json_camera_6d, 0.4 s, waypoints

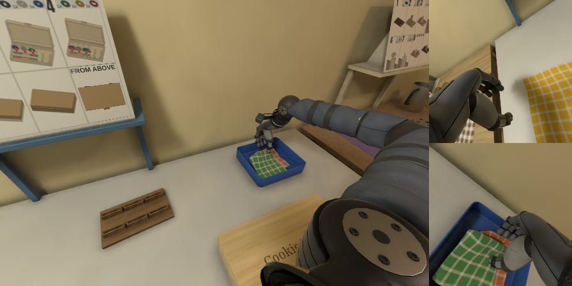R 208 16 778, 8 89 45, -37 -39 84, 46, tips 15 16 125, 21 78 126, 4 77 126, -13 78 122, -28 80 110. L -543 370 208, 0 78 62, 60 50 -63, 48, tips 15 -15 124, 21 -78 125, 4 -78 125, -12 -79 122, -28 -81 109. Base. Head -42 38. Camera 572, 0 -79 -61
{"right": {"position": [0.208, 0.016, 0.778], "rotation": [-0.924, 0.233, -0.302, -0.373, -0.392, 0.841], "gripper": 0.046, "thumb": [0.015, 0.016, 0.125], "index": [0.021, 0.078, 0.126], "middle": [0.004, 0.077, 0.126], "ring": [-0.013, 0.078, 0.122], "little": [-0.028, 0.080, 0.110]}, "left": {"position": [-0.543, 0.370, 0.208], "rotation": [0.801, -0.370, 0.470, 0.598, 0.500, -0.626], "gripper": 0.048, "thumb": [0.015, -0.015, 0.124], "index": [0.021, -0.078, 0.125], "middle": [0.004, -0.078, 0.125], "ring": [-0.012, -0.079, 0.122], "little": [-0.028, -0.081, 0.109]}, "base": [0.000, 0.000, 0.000], "head": [-0.732, 0.662]}

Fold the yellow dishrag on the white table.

{"right": {"position": [0.205, -0.010, 0.750], "rotation": [-0.925, 0.233, -0.301, -0.380, -0.501, 0.778], "gripper": 0.047, "thumb": [0.015, 0.016, 0.125], "index": [0.021, 0.078, 0.125], "middle": [0.004, 0.077, 0.126], "ring": [-0.012, 0.078, 0.122], "little": [-0.028, 0.080, 0.110]}, "left": {"position": [-0.543, 0.370, 0.208], "rotation": [0.801, -0.370, 0.470, 0.598, 0.500, -0.626], "gripper": 0.048, "thumb": [0.015, -0.015, 0.124], "index": [0.021, -0.078, 0.125], "middle": [0.003, -0.079, 0.125], "ring": [-0.012, -0.079, 0.122], "little": [-0.028, -0.081, 0.109]}, "base": [0.000, 0.000, 0.000], "head": [-0.730, 0.663]}
